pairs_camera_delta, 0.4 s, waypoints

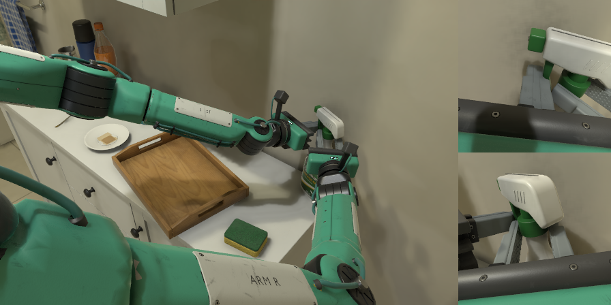R 250 -42 916, 11 -68 73, 99 8 -8, 33. L 233 -69 946, 85 -15 51, 50 55 -67, 0. Camera 757, 0 -77 -63

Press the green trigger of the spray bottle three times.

R: position x=-4 y=-3 z=+7 rotation rx=-0.6 ry=-0.1 rz=-0.5 grip=-10 | L: position x=+3 y=+4 z=-5 rotation rx=+0.0 ry=+1.1 rz=+0.8 grip=+1
